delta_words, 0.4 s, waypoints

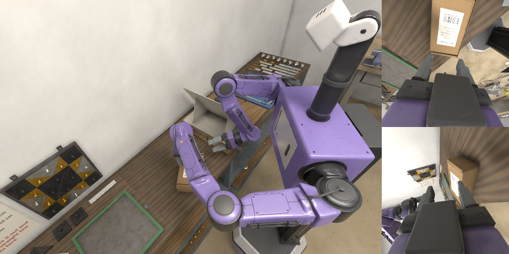R 46 833 651, -94 33 -6, 33 95 2, 59. L -87 772 515, 0 100 0, 99 0 -11, 60. Base. Camera 976, -6 72 69, 100 9 0

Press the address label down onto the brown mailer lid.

done
